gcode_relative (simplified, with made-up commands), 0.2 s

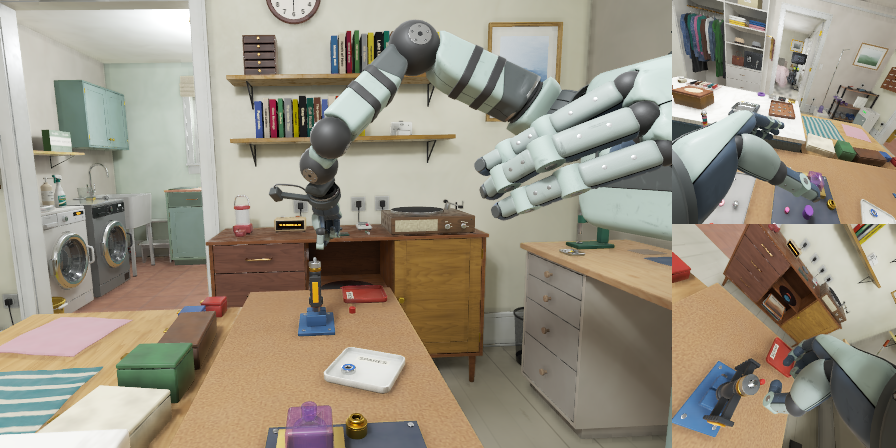R 477 -397 161, 1 -1 -100, -32 -95 0, 14, tips 14 21 90, 14 59 92, 5 36 63, -9 34 55. L 419 221 330, 29 -83 -48, -95 -30 -4, 81, tips 13 10 103, 18 -89 104, 3 -89 105, -11 -90 102. Base. Camera 593 450 338, -17 -98 -14, -99 17 -2

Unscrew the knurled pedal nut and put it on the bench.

T1 G91 G1 X16.4 Y10.3 Z10.4 A0.6 B0.2 C-5.0 S14.8
T2 G91 G1 X0.4 Y0.4 Z-0.2
